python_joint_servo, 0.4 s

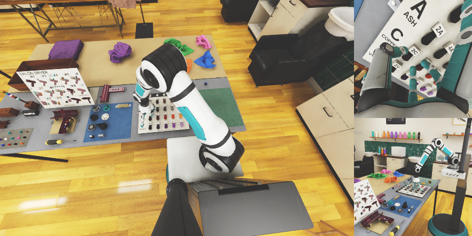R joints -43 45 104 0 28 140, 449 358 868, 3 2 -100, -12 -99 -3, 43, tips 0 -30 147, 111 -36 130, 17 23 147, -17 23 146, -111 -36 130. Torso joints 763. Base. Camera 3 184 1687, 42 -4 -90, -10 -100 0
arm.servo_j([-0.744, 0.792, 1.822, -0.006, 0.488, 2.440])
arm.gripper.move(0.043)
arm.move_thumb(0.000, -0.030, 0.147)
arm.move_index(0.111, -0.036, 0.130)
arm.move_middle(0.017, 0.023, 0.147)
arm.move_ring(-0.017, 0.023, 0.146)
arm.move_little(-0.111, -0.036, 0.130)
torso.move(0.763)
base.move(0.000, 0.000, 0.000)

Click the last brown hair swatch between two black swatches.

arm.servo_j([-0.751, 0.532, 2.024, -0.006, 0.547, 2.447])
arm.gripper.move(0.042)
arm.move_thumb(0.000, -0.031, 0.147)
arm.move_index(0.112, -0.037, 0.129)
arm.move_ring(-0.017, 0.024, 0.147)
